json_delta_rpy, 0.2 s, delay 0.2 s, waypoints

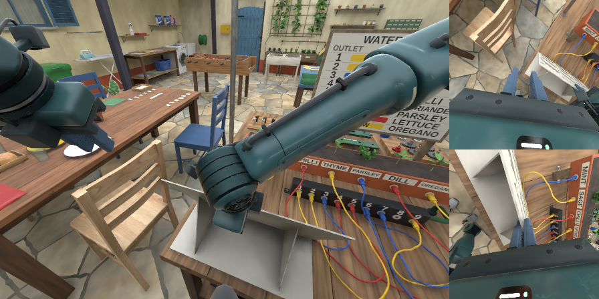R 367 -40 247, 46 -18 -87, 81 -31 49, 3. L 371 221 412, 50 0 -87, 0 -100 0, 25. Base. Head 0 35. Camera 117 0 580, 82 0 -58, 0 -100 0

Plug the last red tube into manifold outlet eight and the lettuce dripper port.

{"right": {"position": {"x": 21.0, "y": -10.2, "z": 1.6}, "rotation": {"roll": -0.3, "pitch": -0.3, "yaw": 0.2}, "grip": 0.01}, "left": {"position": {"x": -0.3, "y": 0.0, "z": 0.0}, "rotation": {"roll": 0.0, "pitch": 0.2, "yaw": 0.3}}, "base": {"forward": -0.4, "left": -0.1, "turn_left": 0.0}, "head": {"pan": -0.9, "tilt": -0.3}}
